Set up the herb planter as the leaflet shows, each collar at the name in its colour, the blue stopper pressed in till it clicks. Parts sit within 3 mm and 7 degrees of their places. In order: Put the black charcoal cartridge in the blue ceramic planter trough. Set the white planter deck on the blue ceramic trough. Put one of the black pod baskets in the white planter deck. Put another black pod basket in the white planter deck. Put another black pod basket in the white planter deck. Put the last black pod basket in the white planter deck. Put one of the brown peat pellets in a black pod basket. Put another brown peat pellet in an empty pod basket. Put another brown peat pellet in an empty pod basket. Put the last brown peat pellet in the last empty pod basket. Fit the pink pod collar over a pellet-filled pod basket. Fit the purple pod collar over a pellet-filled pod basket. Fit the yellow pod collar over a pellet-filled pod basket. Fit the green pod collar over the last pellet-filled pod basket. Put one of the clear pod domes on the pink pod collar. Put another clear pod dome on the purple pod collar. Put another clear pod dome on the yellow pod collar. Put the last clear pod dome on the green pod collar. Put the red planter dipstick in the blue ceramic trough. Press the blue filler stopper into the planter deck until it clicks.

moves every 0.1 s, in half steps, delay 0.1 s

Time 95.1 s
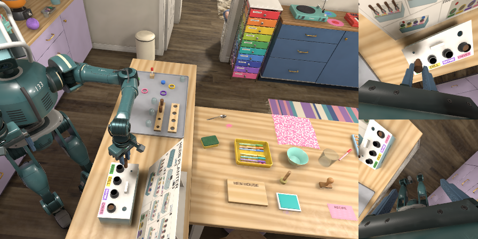C547 R378682364499600500433500426110e306638346 L457728393500600501436501423021e454676467

L468506405497516500500
L474512416499514499500
L480516436499510499500
L487518458499506499500
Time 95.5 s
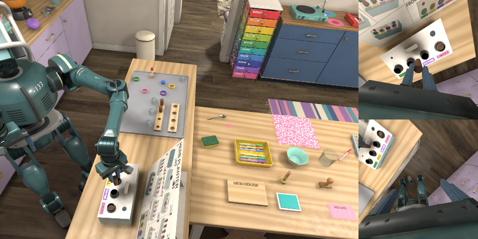C547 R378682364499600500433500426110e306638346 L451730375500600501429500430021e445677449

L495516476499504499500
hold
hold
hold
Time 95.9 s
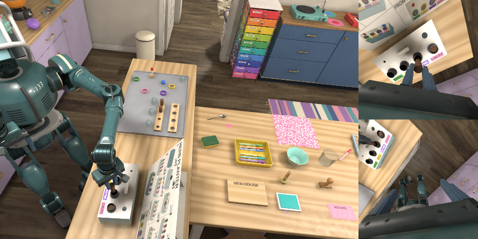C547 R378682364499600500433500426110e306638346 L450732372500600501427500431021e443679446

hold
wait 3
L500504500499500499500
L500508500497500497500
L500512500
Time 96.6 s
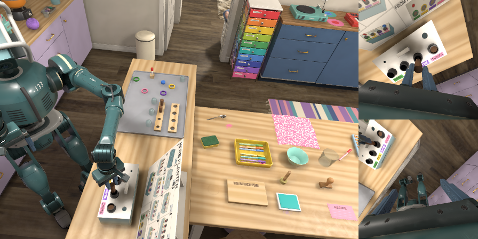C547 R378682364499600500433500426110e306638346 L450732372501600500427500431021e444679447

L500512500
L500514500
L500516500
L500526500
